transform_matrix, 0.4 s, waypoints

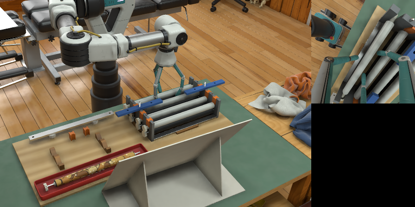R 421 63 64, 0 0 -100, 100 1 0, 75, tips 0 -23 197, 46 30 200, -46 29 200. Base. Camera 1524 -677 958, -69 44 -58, 51 86 4
matrix: -0.011 1.000 0.003 0.421 1.000 0.012 -0.001 0.063 -0.001 0.003 -1.000 0.064; gripper: 0.075; thumb: 0.000 -0.023 0.197; index: 0.046 0.030 0.200; middle: -0.046 0.029 0.200
base: 0.000 0.000 0.000

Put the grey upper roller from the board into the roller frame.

matrix: -0.004 1.000 0.003 0.421 1.000 0.004 -0.008 0.062 -0.008 0.003 -1.000 0.064; gripper: 0.062; thumb: 0.000 -0.022 0.200; index: 0.038 0.019 0.200; middle: -0.041 0.024 0.200
